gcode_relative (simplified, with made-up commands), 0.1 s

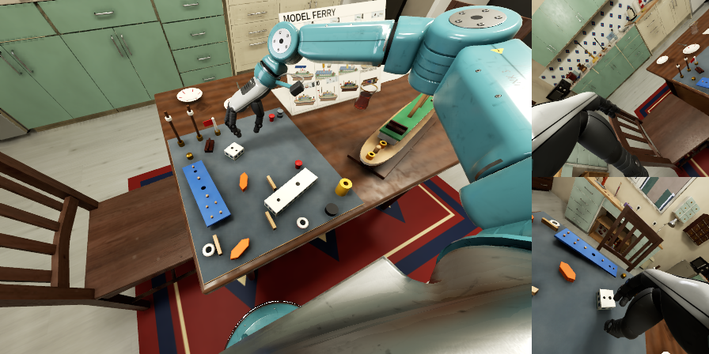R 603 -165 84, -1 1 -100, 23 97 0, 35, tips 15 21 125, 24 71 125, 7 72 125. L 417 380 400, 0 0 -100, -100 0 0, 96, tips 15 12 123, 21 -106 124, 4 -106 125. Base. Head -26 54. Camera 203 -32 439, 52 -25 -81, -43 -90 0

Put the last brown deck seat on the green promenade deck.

T1 G91 G1 X11.1 Y20.5 Z-3.7 A-0.3 B0.2 C-1.7 S35.4
